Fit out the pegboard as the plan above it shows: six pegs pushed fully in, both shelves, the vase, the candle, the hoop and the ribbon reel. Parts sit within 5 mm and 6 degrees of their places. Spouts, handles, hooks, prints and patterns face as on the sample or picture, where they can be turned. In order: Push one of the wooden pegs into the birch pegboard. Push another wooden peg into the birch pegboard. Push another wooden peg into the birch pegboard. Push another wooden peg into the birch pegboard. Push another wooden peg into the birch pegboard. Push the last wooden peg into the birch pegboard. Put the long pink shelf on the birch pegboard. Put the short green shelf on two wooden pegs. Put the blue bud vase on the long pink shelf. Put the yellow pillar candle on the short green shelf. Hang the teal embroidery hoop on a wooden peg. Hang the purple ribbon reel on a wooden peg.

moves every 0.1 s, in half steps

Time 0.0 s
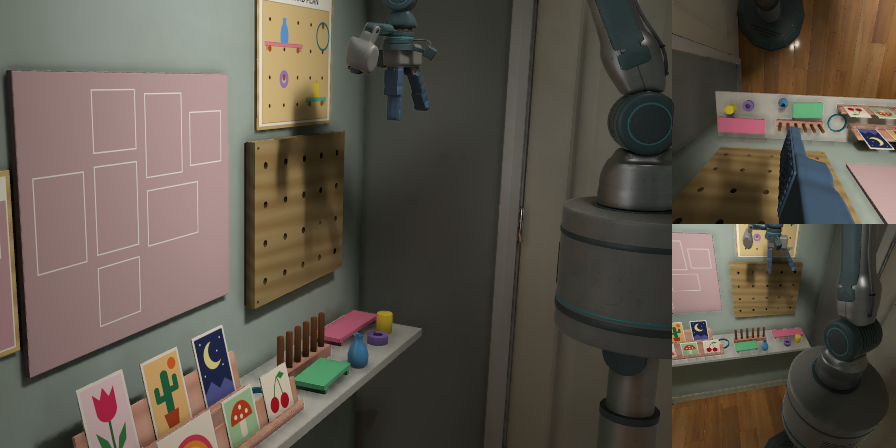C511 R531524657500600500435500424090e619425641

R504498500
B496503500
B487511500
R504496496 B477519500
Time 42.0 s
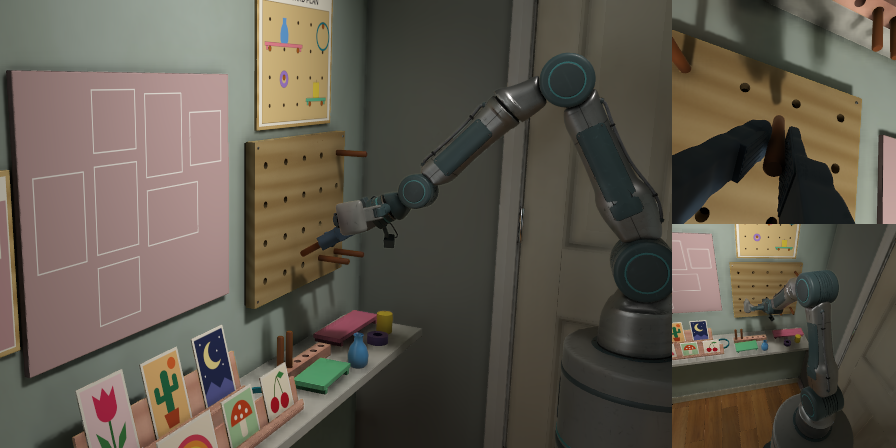C511 R493594671418550527467497406014e615500634

R518444524513508531500
R518444524515508532500
R518444524515508532500
R520444522517508534500
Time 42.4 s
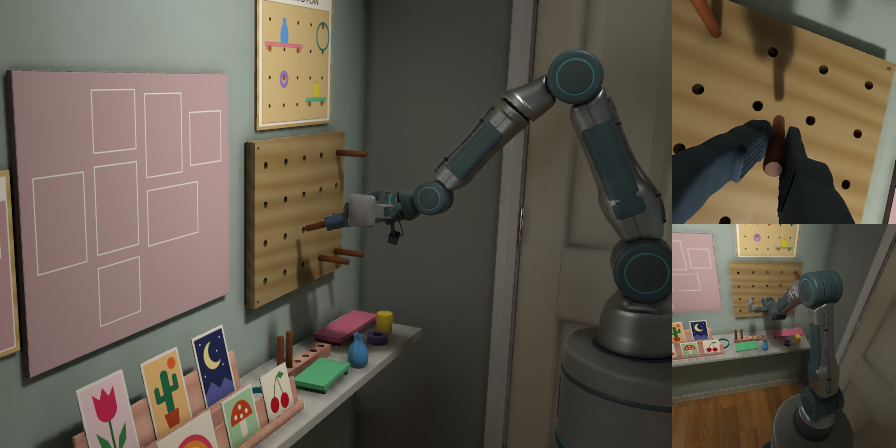C511 R496583676411528536462498408014e619498633

R520442522517510532500
R520444522517510532500
R516448522515508530500
R502462522512506523500
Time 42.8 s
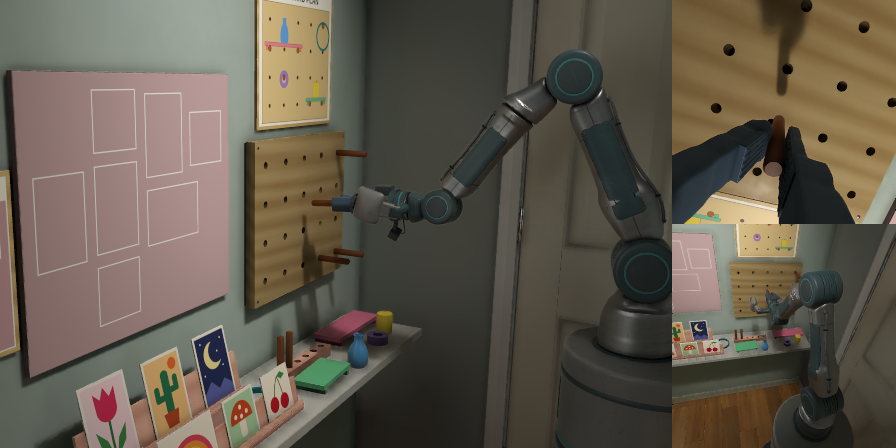C511 R499572680410504543457500410014e618498634

R488474521507504515500
R487488513
hold
hold
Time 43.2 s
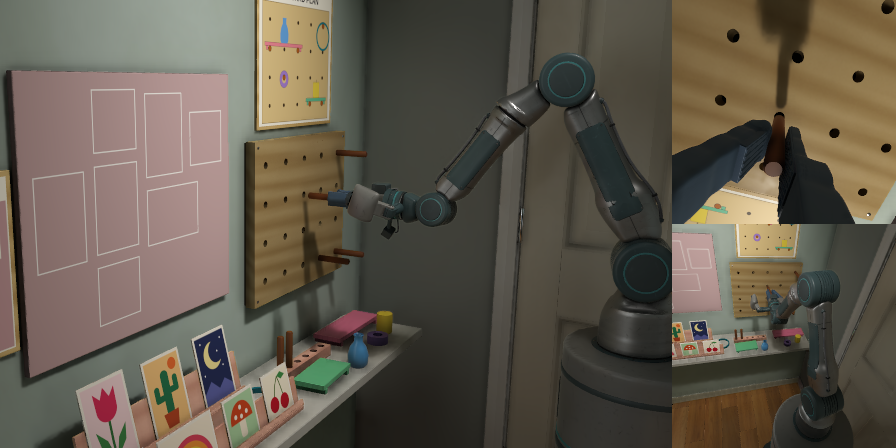C511 R497570683410499544456500410014e616500635

hold
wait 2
R496496504
R489496507
R485498509500502502500
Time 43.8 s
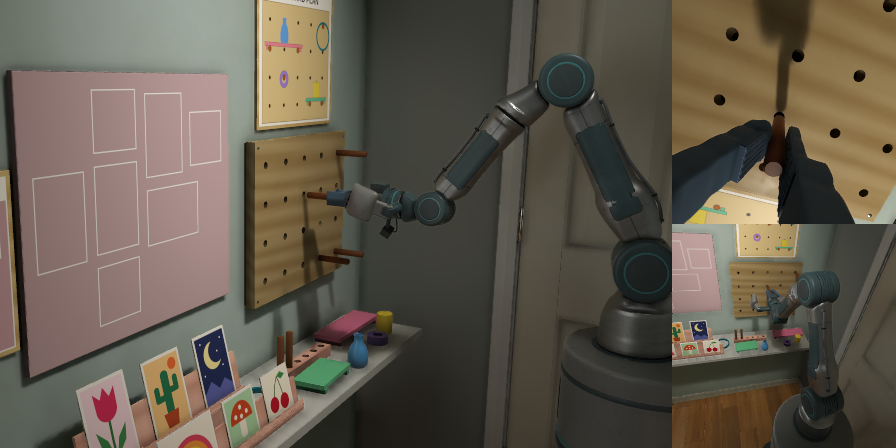C511 R496570683410499544456500410014e615500635

R485498509
R485498509
R483496510
R481496510
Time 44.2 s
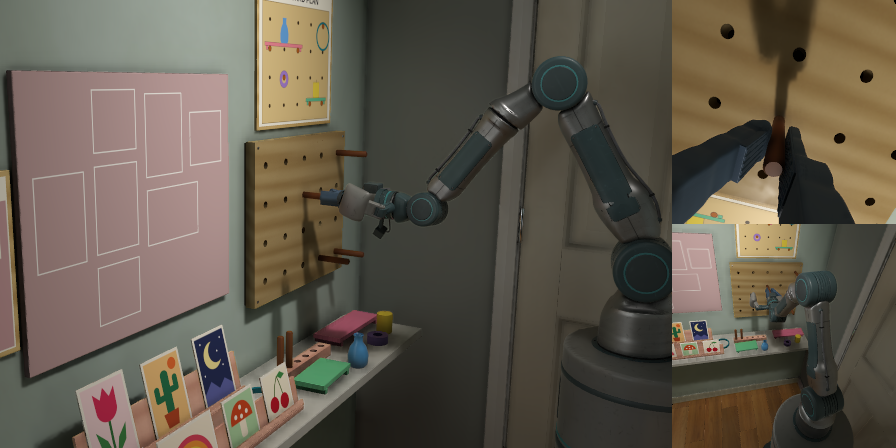C511 R492570685411499545455500411014e612502636

R475496514
R472496515
R475496514
R485496511
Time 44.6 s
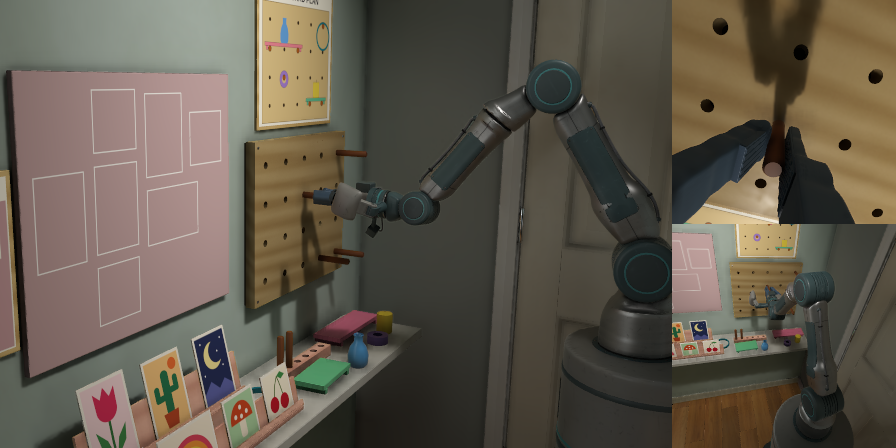C511 R488570687411499545455500411014e609503637

R487496509
hold
hold
R494496503
R500496502502500500513
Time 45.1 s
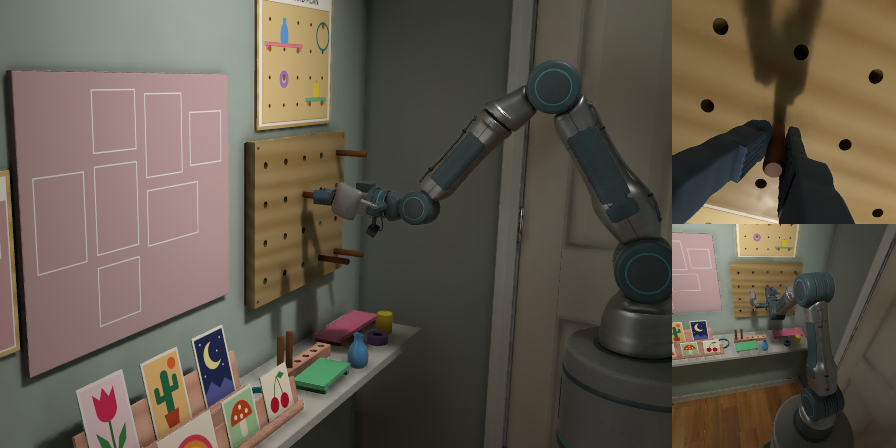C511 R488570687411499545455500411014e609503637

R500496500
hold
hold
R508498499
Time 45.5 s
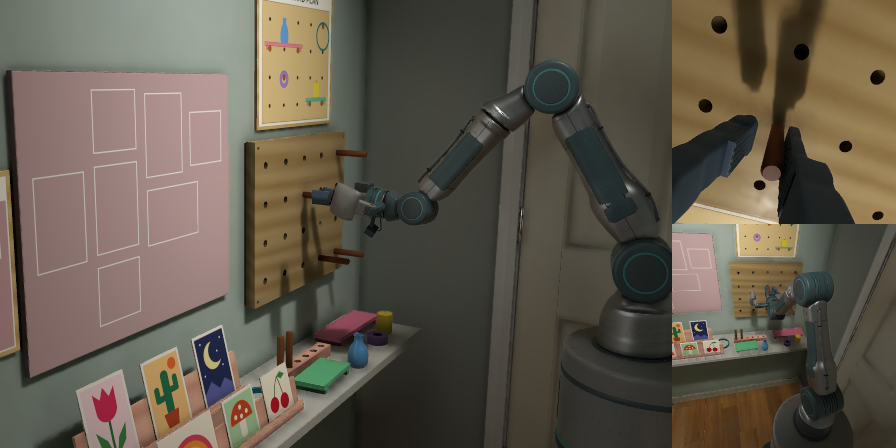C511 R487570687411499545455500411027e609503637

R525496486
R545498474
R566502458496498496500
R575512449493496491500
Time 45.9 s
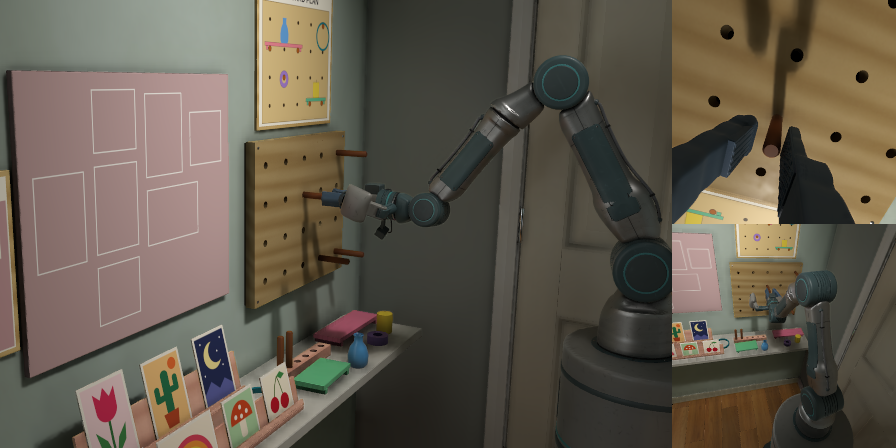C511 R495571682411500545455500411027e614500635

R553528451488494481500
R518546458485490472500
R495554463481488466500
R491556463481488464500
